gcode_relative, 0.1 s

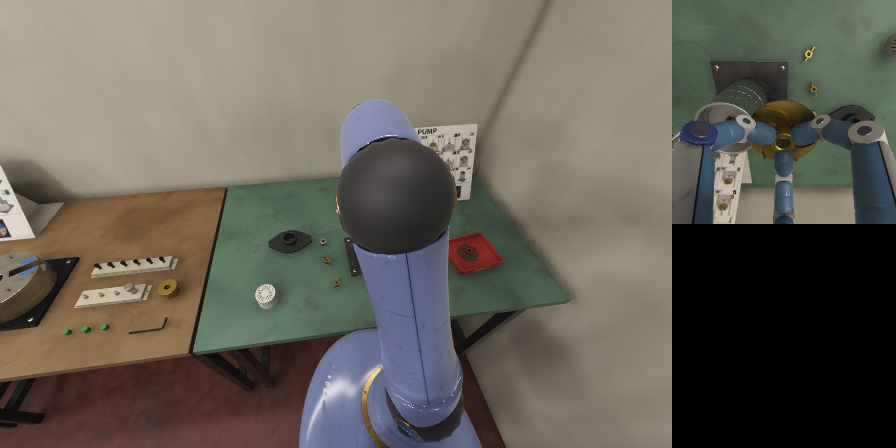R 475 13 1123, 1 1 -100, 50 86 1, 17, tips 0 -17 131, 14 7 131, -14 8 131. Base. Head -9 49. Camera 17 140 1616, 65 -10 -75, -15 -99 0

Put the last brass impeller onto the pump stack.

G91 G1 X8.5 Y-20.0 Z-1.6 A0.0 B0.0 C0.0 S1.8
